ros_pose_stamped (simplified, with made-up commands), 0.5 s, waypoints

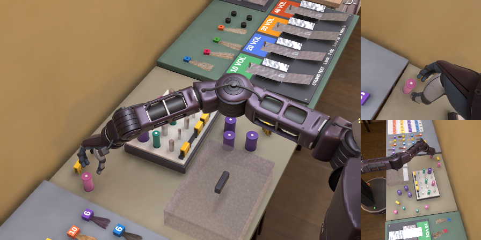R 707 -156 83, 10 24 -97, 91 -41 -1, 35, tips 13 16 104, 20 63 105, 5 63 105, -8 34 56, -18 33 50. Base. Camera 319 590 1049, 14 -70 -70, -98 -19 -1
pose: {position: {x: 0.7072, y: -0.1558, z: 0.0828}, orientation: {x: -0.833, y: -0.538, z: -0.106, w: 0.073}}
gripper: {position: 0.0352}
thumb: {thumb_x: 0.0129, thumb_y: 0.0156, thumb_z: 0.1042}
index: {index_x: 0.0199, index_y: 0.0633, index_z: 0.1055}
middle: {middle_x: 0.0052, middle_y: 0.0635, middle_z: 0.1053}
ring: {ring_x: -0.0085, ring_y: 0.0340, ring_z: 0.0556}
little: {little_x: -0.0181, little_y: 0.0325, little_z: 0.0500}
base: {forward: 0.0000, left: 0.0000, turn_left: 0.000}

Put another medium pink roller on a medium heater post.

pose: {position: {x: 0.7250, y: -0.1460, z: 0.0728}, orientation: {x: -0.836, y: -0.533, z: -0.109, w: 0.068}}
gripper: {position: 0.0354}
thumb: {thumb_x: 0.0130, thumb_y: 0.0156, thumb_z: 0.1042}
index: {index_x: 0.0199, index_y: 0.0638, index_z: 0.1054}
ring: {ring_x: -0.0085, ring_y: 0.0340, ring_z: 0.0558}
little: {little_x: -0.0179, little_y: 0.0326, little_z: 0.0501}
